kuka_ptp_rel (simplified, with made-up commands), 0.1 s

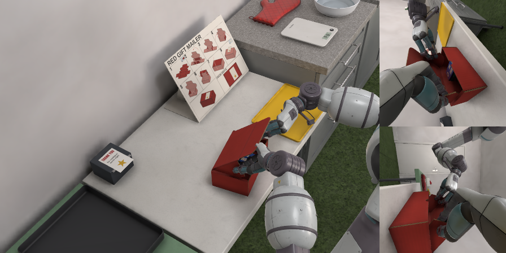R joints 12 28 -8 101 110 -60 -135, 583 -126 126, 69 58 -42, -40 80 44, 5, tips 19 32 153, 30 57 153, 6 58 153. L joints 24 33 -49 125 -9 -57 -21, 564 46 131, 74 31 -60, -37 93 3, 3, tips 21 -39 153, 29 -55 152, 7 -71 151. Torso joints 540. Base. Camera 22 942 1338, 46 -56 -69, -81 -58 -8

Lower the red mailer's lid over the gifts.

R: PTP_REL {A1 -0.85, A2 0.43, A3 0.47, A4 1.33, A5 0.05, A6 0.18, A7 0.56}
R: GRIP(20.7)
R: SET_thumb({thumb_x 0.3, thumb_y -2.3, thumb_z 0.5})
R: SET_index({index_x -0.1, index_y 4.3, index_z -0.4})
R: SET_middle({middle_x -0.5, middle_y 8.8, middle_z 0.6})
L: PTP_REL {A1 -0.04, A2 0.00, A3 -0.01, A4 0.05, A5 -0.05, A6 -0.02, A7 0.01}
L: GRIP(0.0)
